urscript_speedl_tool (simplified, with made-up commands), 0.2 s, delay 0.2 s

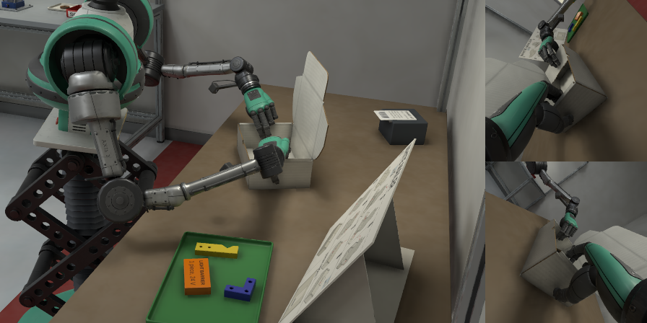R 111 693 1382, 29 81 51, -11 -50 86, 61, tips 15 9 124, 24 85 126, 6 84 125, -10 40 66, -21 39 59. L 91 704 1612, 37 91 -17, -12 23 97, 7, tips 14 -34 124, 21 -55 122, 5 -56 122, -10 -41 63, -21 -39 60. Base. Camera 748, 2 44 90, 100 -4 0

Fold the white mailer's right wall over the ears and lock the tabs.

right: speedl(in_tool([0.008, 0.003, 0.026, -0.14, 0.00, 0.06]), a=5)
right: rq_move(59)
right: set_thumb([0.000, 0.000, 0.000])
right: set_index([0.000, 0.005, 0.000])
right: set_middle([0.000, 0.000, 0.000])
right: set_ring([0.000, -0.005, 0.005])
right: set_little([0.000, 0.000, 0.000])
left: speedl(in_tool([0.000, 0.000, 0.000, 0.00, 0.00, 0.00]), a=5)
left: rq_move(255)
left: set_thumb([0.000, 0.000, 0.000])
left: set_index([0.000, 0.000, 0.000])
left: set_middle([0.000, 0.000, 0.000])
left: set_ring([0.000, 0.000, 0.000])
left: set_little([0.000, 0.000, 0.000])
set_base([0.000, 0.000, 0.00])
